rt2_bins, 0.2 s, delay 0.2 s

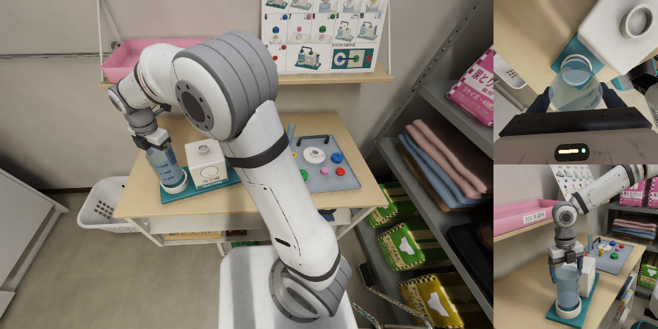R 436 417 958, 0 1 -100, -47 -88 -1, 90. Camera -1 146 1443, 62 -3 -78, -5 -100 0

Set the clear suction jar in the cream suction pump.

0 129 127 121 128 128 128 58
